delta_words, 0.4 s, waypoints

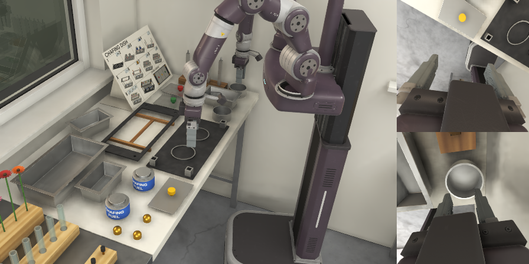R 248 987 1980, 1 100 -1, 35 1 94, 45. L 14 814 1208, 0 100 0, 8 0 100, 94. Base. Camera 1861, 2 55 83, 100 -4 0

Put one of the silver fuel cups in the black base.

R left 6 down 24 away 7 cw 3 tipleft 1 L right 0
